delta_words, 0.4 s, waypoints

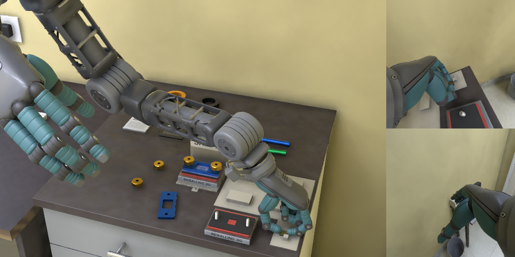R -112 304 485, 68 72 11, 25 -10 -96, 96, tips 15 -12 123, 21 106 124, 4 106 125, -13 107 122. L 176 746 797, -3 99 -14, -98 0 21, 3, tips 18 -33 106, 19 -59 108, 6 -44 65, -10 -41 58. Base. Camera 1547, 0 53 85, 100 1 0

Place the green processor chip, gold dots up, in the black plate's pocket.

R right 0 L right 2 up 16 away 4 tipaway 0 close 3t500498499i501504498m500499499r500500500 B500500500
